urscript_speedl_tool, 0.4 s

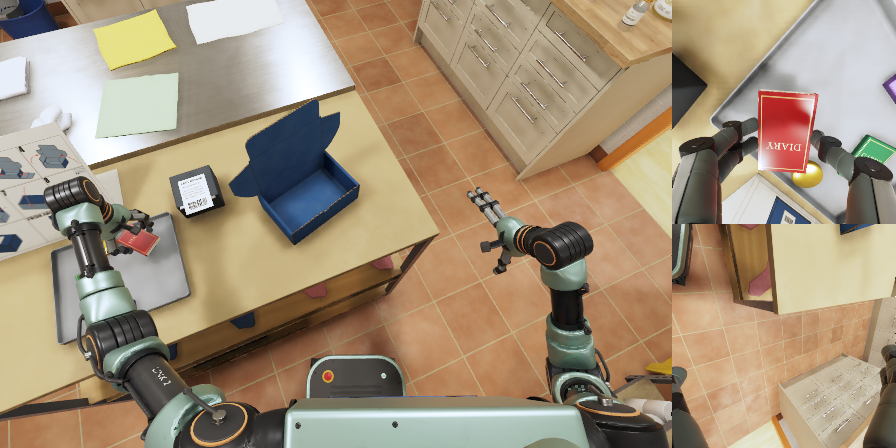R 379 745 316, -14 87 48, -33 -50 81, 126, tips 0 -102 125, 12 100 130, -12 102 129. L -521 827 324, 0 100 1, -40 1 -91, 53, tips 0 36 145, 12 -34 147, -12 -35 147. Base. Camera 1780, 2 91 41, 100 -2 0

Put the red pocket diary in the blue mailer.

speedl(in_tool([0.000, 0.001, 0.001, 0.00, 0.00, 0.00]), a=5) # right
rq_move(0) # right
set_thumb([0.000, 0.035, 0.031]) # right
set_index([0.000, -0.042, 0.028]) # right
set_middle([0.000, -0.036, 0.024]) # right
speedl(in_tool([0.108, -0.035, -0.089, -0.01, -0.02, 0.07]), a=5) # left
rq_move(177) # left
set_thumb([0.000, 0.000, 0.000]) # left
set_index([0.000, 0.002, -0.002]) # left
set_middle([0.000, 0.002, -0.002]) # left
set_base([0.000, 0.000, 0.000])
